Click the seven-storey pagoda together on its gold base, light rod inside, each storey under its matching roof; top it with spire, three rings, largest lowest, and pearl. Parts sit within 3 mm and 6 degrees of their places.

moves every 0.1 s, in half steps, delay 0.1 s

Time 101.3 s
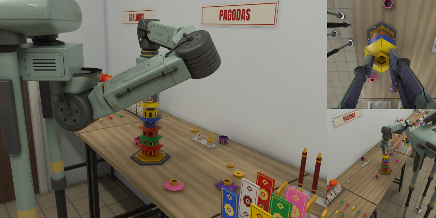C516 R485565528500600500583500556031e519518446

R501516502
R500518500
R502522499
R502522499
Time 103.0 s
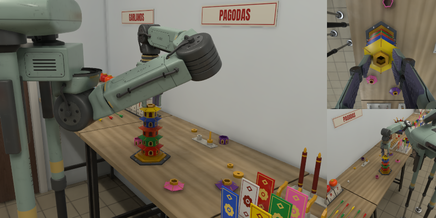C516 R485570529500600499583500556042e520520446

R500488500
R503478501500500500509
R515474508500492500500
R532478515498484501500
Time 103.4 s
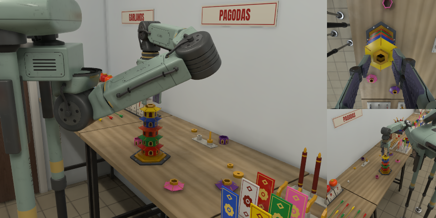C516 R486566529500600500583500556045e519519446

R550488524498474501500
R561500528500468500500
R563508531500466500500
R564510533500464500500
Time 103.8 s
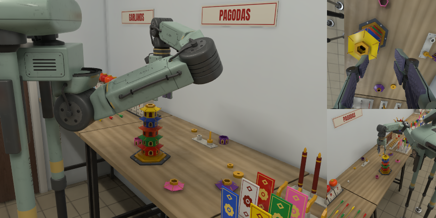C516 R497564535499600499569501572051e521522450

R564516533500464500500
R564522533501464497500
R564526533501464497500e509522522
R562524534500464500500e501500520
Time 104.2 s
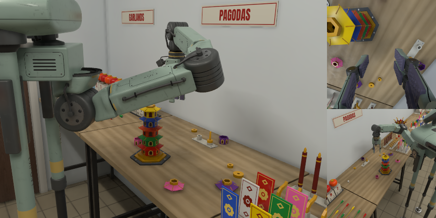C516 R511568542499600499547501588051e524529456

R562524534502464499500e501500524
R564524533502464499500
R564526533502464499500
R562526534502466499500
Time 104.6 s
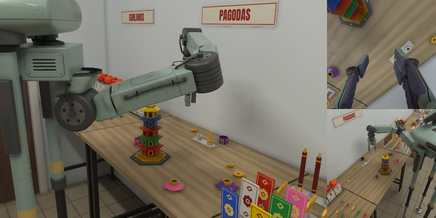C516 R525574550499600499521502598051e525531461

R564524533501464497500
R561526532501464497500
R561530532502464499500
R557534529502464499500
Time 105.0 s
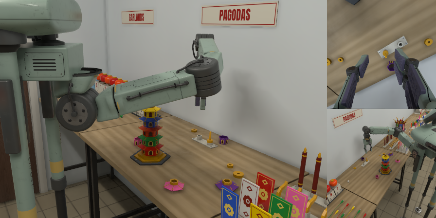C516 R540580558499600499491501600051e526538471

R553542525502464499500
R549548522501464497500
R546556520499464498500
R542558517502464499500
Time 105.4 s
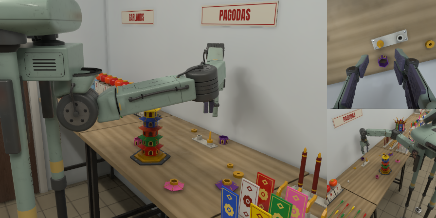C516 R550589562500600499467501594051e526542476

R541560515502464499500
R543558514502466499500
R539556514502468499500
R533550512500470500500
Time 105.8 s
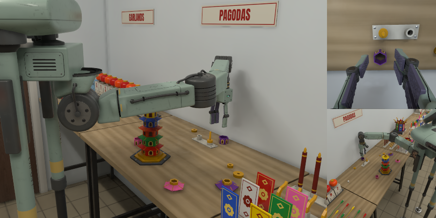C516 R559602566499600499444500583051e526549482

R525536510499478498500
R514520506501488497500
hold
hold
